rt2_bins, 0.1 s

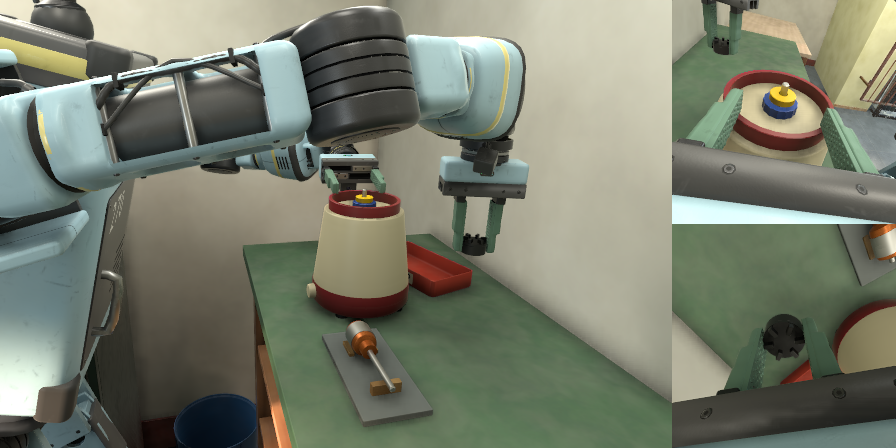R 588 -148 172, 0 0 -100, -95 31 0, 35. L 483 83 205, -8 -99 -15, -100 8 0, 76. Base. Camera 221 -726 399, 25 92 -30, 97 -25 3

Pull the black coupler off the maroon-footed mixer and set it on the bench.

0 130 124 113 128 128 109 197 128 128 128 128 128 128 79 128 128 128
